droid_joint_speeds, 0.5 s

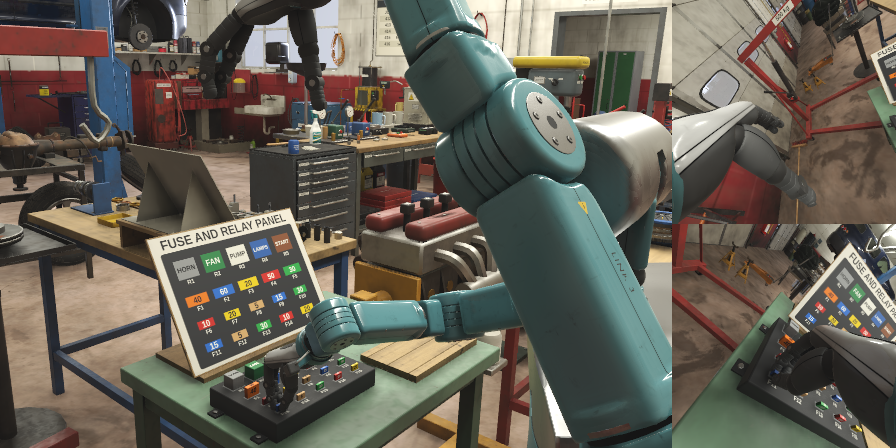R joints 51 49 -50 114 22 -98 80, 525 -314 55, 7 -4 -100, 80 -59 8, 0, tips 15 41 124, 24 54 126, 7 56 125. L joints 155 -20 -63 12 71 -108 32, 453 -19 609, 10 0 -100, -100 0 -10, 96, tips 15 12 123, 21 -106 124, 4 -106 125. Torso joints 295. Base. Camera 245 642 639, 19 -95 -25, -98 -20 2

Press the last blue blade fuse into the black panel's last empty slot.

[0.07, 0.00, 0.05, 0.03, 0.06, -0.08, -0.05, 0.95, -0.005, -0.047, 0.018, 0.007, 0.031, 0.010, 0.002, 0.027, 0.011, 0.00, 0.01, 0.00, 0.01, 0.00, -0.01, 0.01, 0.00, 0.000, 0.000, 0.000, 0.000, 0.000, 0.000, 0.000, 0.000, 0.000, 0.000, 0.000, 0.000, 0.000]
